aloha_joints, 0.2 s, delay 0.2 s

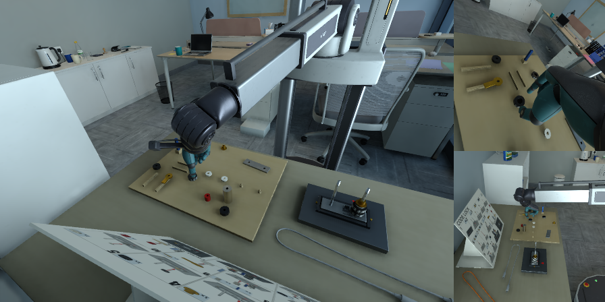R joints 11 81 281 -30 -103 134, 716 -235 50, 5 -7 -100, -81 -58 0, 16, tips 15 23 122, 15 72 123, 6 36 87, -9 31 79, -18 32 70. Torso joints 690. Base. Camera 1068 87 443, -70 -40 -59, -46 89 -6
[0.193, 1.411, 0.281, -0.523, -1.802, 2.333, 0.17, 0.015, 0.023, 0.122, 0.015, 0.072, 0.123, 0.006, 0.036, 0.087, -0.009, 0.031, 0.079, -0.018, 0.032, 0.070, 0.690, 0.000, 0.000, 0.000]

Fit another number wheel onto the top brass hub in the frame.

[0.197, 1.398, 0.285, -0.522, -1.788, 2.337, 0.17, 0.015, 0.023, 0.122, 0.015, 0.072, 0.123, 0.006, 0.036, 0.087, -0.009, 0.031, 0.078, -0.018, 0.032, 0.071, 0.690, 0.000, 0.000, 0.000]
